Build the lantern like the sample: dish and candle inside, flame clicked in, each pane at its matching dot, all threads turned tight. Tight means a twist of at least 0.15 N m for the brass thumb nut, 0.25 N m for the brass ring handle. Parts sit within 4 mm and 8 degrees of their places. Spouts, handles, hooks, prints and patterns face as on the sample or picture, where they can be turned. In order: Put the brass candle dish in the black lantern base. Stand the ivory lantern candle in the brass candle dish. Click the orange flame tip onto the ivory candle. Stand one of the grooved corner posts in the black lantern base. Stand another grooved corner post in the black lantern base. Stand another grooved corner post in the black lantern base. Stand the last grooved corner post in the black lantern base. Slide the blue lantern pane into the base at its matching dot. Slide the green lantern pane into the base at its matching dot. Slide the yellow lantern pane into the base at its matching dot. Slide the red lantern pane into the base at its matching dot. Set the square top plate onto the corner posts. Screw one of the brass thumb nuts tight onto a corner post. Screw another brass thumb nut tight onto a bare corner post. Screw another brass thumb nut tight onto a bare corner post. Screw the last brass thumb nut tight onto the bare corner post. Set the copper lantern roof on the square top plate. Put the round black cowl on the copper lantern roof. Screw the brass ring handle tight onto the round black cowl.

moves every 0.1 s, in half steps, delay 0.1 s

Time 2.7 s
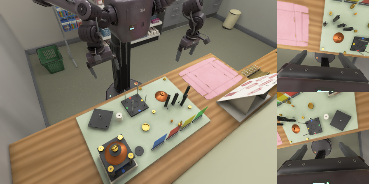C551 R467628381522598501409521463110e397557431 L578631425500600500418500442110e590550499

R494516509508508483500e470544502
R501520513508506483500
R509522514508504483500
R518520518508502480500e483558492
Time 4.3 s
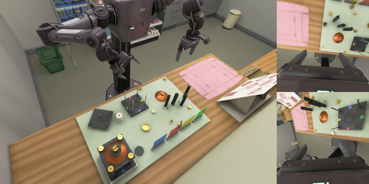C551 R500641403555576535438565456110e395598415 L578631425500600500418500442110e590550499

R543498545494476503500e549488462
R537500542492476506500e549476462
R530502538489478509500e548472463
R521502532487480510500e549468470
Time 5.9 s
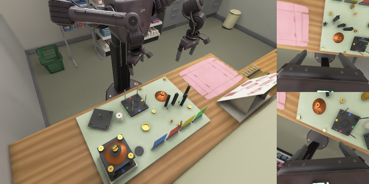C551 R506644411509599514451517414110e425565403 L578631425500600500418500442110e589550499

R482494482486500509500e514468514
R483494483489502509500e513472513
R486494486490502507500e511476511
R489494489492500506500e510480510
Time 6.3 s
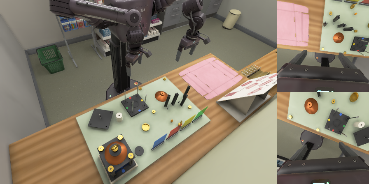C551 R502643407503600504449505414110e427558407 L578631425500600500418500442110e589550499

R491494492494500503500e507486507
R493496496497502503500e506490506
R496498499
R499498501499500501500
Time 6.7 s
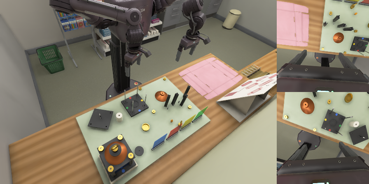C551 R501642405500600501449501414110e428554409 L578631425500600500418500442110e590550499

hold
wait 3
R499498504
hold
R500498506
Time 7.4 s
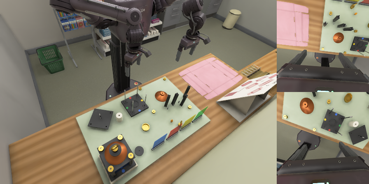C551 R501642405500600500449500414110e428554409 L578631425500600500418500442110e589550499

hold
hold
hold
R491502492
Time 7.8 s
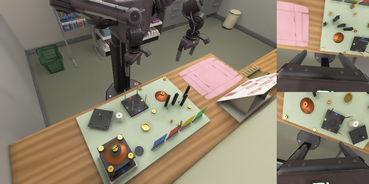C551 R501642405500600500449500414110e428554409 L578631425500600500418500442110e589550499

R482504482
R474508472499500499500
R470510465
R472508469
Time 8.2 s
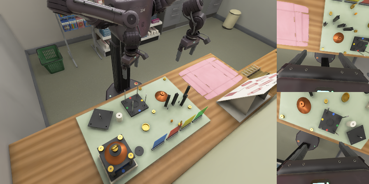C551 R496644400500600500449500414110e425556409 L578631425500600500418500442110e589550499

R480504480
R491502492
hold
hold
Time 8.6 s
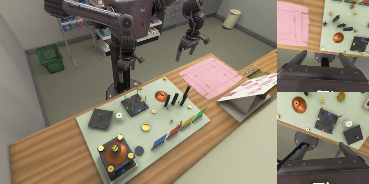C551 R493645395500600500449500414110e421559409 L578631425500600500418500442110e589550499

hold
R499498504
R499490504e507484501 L500490503e500494494
R500474503e507468501 L500474503e500478494
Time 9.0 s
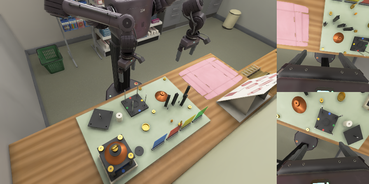C551 R493645395500600500449500414110e421559409 L578631425500600500418500442110e589550499

R500460503e507460499 L499460504e499464496
R500450503e504456499 L499450504e497458497
R500446503e506454500 L500446503e496456496
R500452503e506456500 L500452503e497458494
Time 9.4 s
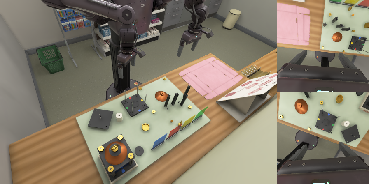C551 R493635395500600500449500414110e421551410 L578621425500600500418500442110e589542499

R500458503e506458497 L500460503e499462496
R500460503e506460497 L500462503e500462494
R500462503e507460496 L501464504e500464494
R500474503e508464494 L501476504e503470494
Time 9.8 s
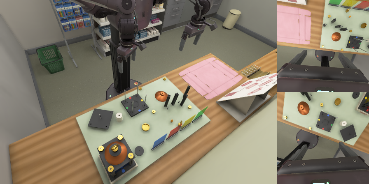C551 R493626395500600500449500414110e421541410 L578612425500600500418500442110e589533499

hold
L500498503
hold
hold
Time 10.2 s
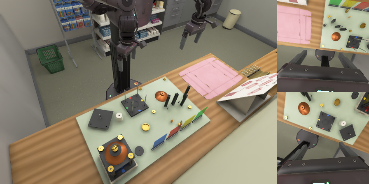C551 R493624395500600500449500414110e421537409 L578610425500600500418500442110e590529499

hold
B501499499
R500498506 B503492496
B507482492
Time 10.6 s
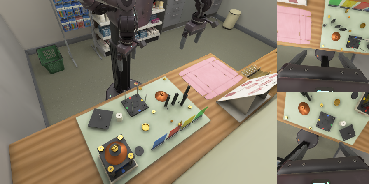C551 R492624395500600500449500414110e421537409 L577610425500600500418500443110e590529499

B512471487
B516461481
B519453477
B521448476
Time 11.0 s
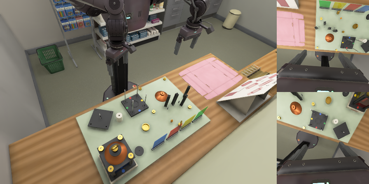C551 R479624382500600499445499417110e410537401 L565610408500600500416500446110e582529483

B521447475
B521447474
B520449475
B518453478
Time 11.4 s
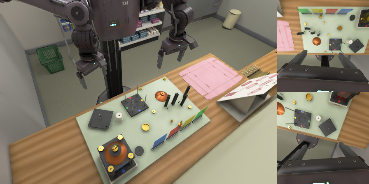C551 R453624361500600500438500421110e387537386 L541610379500600500412500453110e565529455

B515460481
B513469485
B509480490
B504491495
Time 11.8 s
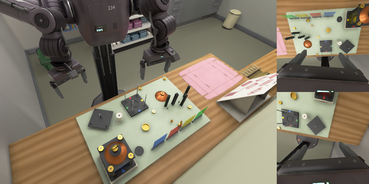C551 R434624348501600500434500425110e369537376 L523610361501600500409501458110e551529434

hold
hold
hold
hold
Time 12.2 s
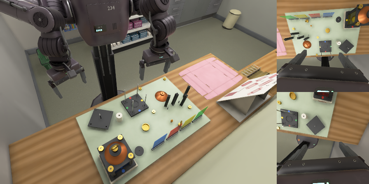C551 R435624349500600499434499425110e367537375 L524609362500600500409500458110e549529432

hold
hold
hold
R503496506
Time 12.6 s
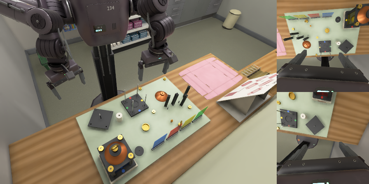C551 R434624347500600500434500425110e366537375 L522610360500600500409501459110e548529431

hold
R501498504
hold
L499500501
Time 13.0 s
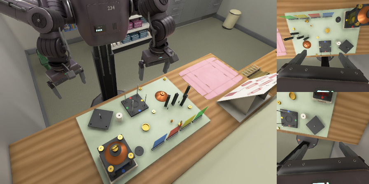C551 R434624348500600500434500425110e366537375 L523610361500600500409500459110e549529431

hold
hold
L501502504500502500462
L501518499500506500500
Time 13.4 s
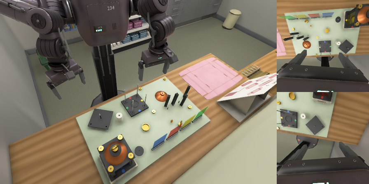C551 R434624348500600500434500425110e366537375 L523610361500600500409500459110e549529431

L500540492500514500500
L501568482500524500500
L501592473499534501500
L500606472499538501500e491546455
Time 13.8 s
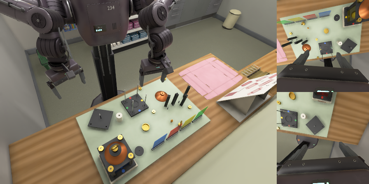C551 R434624348500600500434500425110e366537375 L523622357500600501404500472086e549533427

L500610472499540499500e493560451
L498610470499540499500
L498610470499540501500
L500610472499540501500e484582453
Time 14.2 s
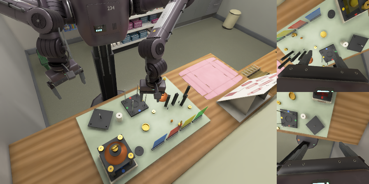C551 R434624348500600500434500425110e366537375 L523647350500600501400500503072e547545417

L501610470497540500500e484596456
L500612469497540500500e474594461
L500608472497538500500e466592466
L501598479497530500500e467588476
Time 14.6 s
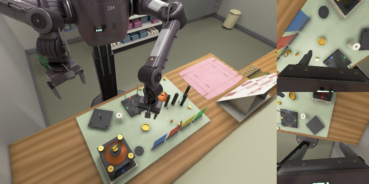C551 R434624348500600500434500425110e366537375 L522672343500600501406500533072e543564407

L500582486497520500500e472582483
L500554494499510499500e476560490
L501530501e483536494
L503510503
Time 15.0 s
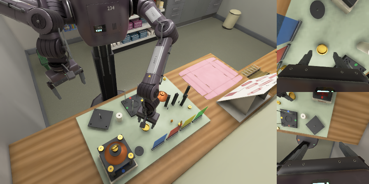C551 R434624348500600500434500425110e366537375 L522688339500600500411500546072e537581404

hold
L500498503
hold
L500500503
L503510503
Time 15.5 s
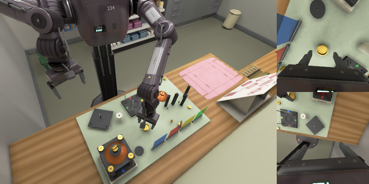C551 R434624348500600500434500425110e366537375 L522689339500600500411500545072e537582404

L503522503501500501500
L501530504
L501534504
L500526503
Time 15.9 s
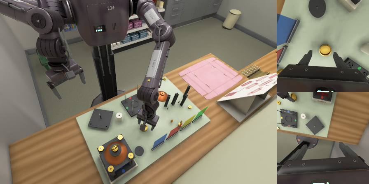C551 R434624348500600500434500425110e366537375 L522694339500600501411499545072e535586403

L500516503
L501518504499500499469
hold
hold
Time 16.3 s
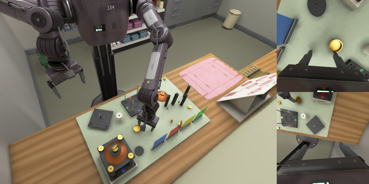C551 R434624348500600499434500425110e366537375 L522696339498600500411498546072e533588403

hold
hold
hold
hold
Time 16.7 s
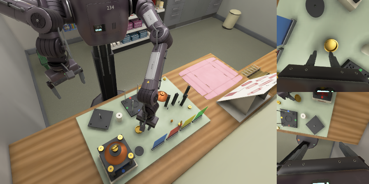C551 R433624348500600500434500425110e366537375 L521696339497600501411497546042e533588403

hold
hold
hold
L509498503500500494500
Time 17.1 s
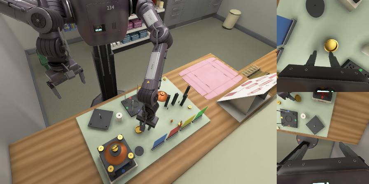C551 R434624348500600500434500425110e367537375 L521696339497600500411497546042e533588403

L504480501499506496530
L482458493497528497500
L459446488499552499500
L450462488500558497500e455490483
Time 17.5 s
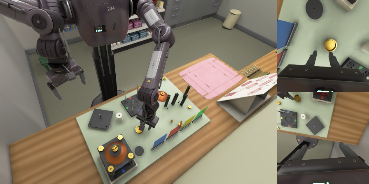C551 R434624347500600500434500425110e366537375 L521692338499600500416499554041e534584403

L457484486500550497500e449508486
L477504492500528500500e463520492
L496514499
L504512504
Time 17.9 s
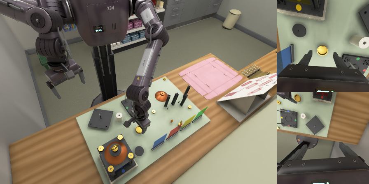C551 R433624348500600500434500425110e366537375 L512687334500600500440500580072e526583400

hold
L500498506
hold
hold
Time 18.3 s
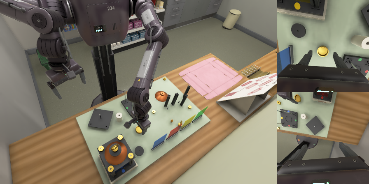C551 R434624348500600500434500425110e366537375 L512689334500600500440499580072e526585400

hold
L504498507
L503498508
hold
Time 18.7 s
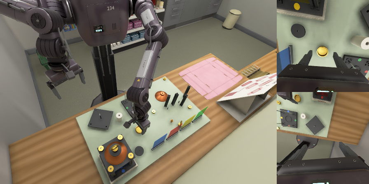C551 R434624348500600500434500425110e366537375 L512689334500600500440499580072e526585400

hold
hold
L504510507
L510522510
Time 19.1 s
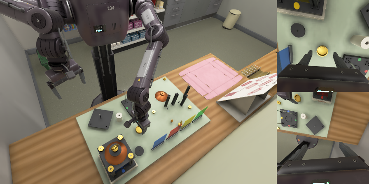C551 R434624348500600500434500425110e366537375 L512689335500600500440500580072e527585400

L509530508
L503532506
L499526504
L499516504e482528502
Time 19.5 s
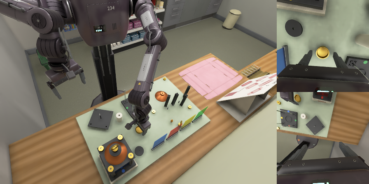C551 R434624348500600500434500425110e366537375 L513696336500600501440499580072e525589401

L501506504e487520501
Le492508503
hold
L500498506500500500470
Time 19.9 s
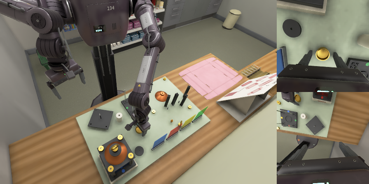C551 R434624348500600500434500425110e366537375 L513698335500600500440500580072e524592401

hold
hold
hold
hold
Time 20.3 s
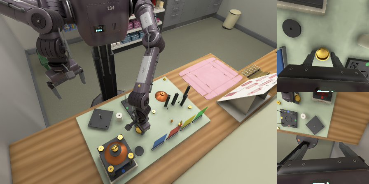C551 R434624348500600500434500425110e366537375 L513698335500600501440499580047e524592401

hold
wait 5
L501496507
hold
hold
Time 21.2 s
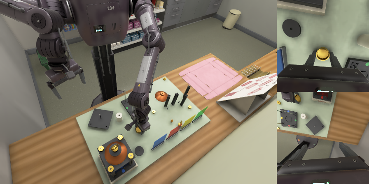C551 R434624348500600500434500425110e366537375 L513698336500600501440499580045e524592401

L501498504
L501494504
L499478507
L500456511
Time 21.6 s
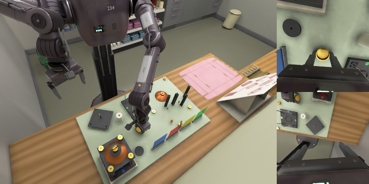C551 R434624348500600500434500425110e366537375 L513697336500600501440499580045e525592401

L499430524
L496408538500502500500
L495402551
L492404559500502500500
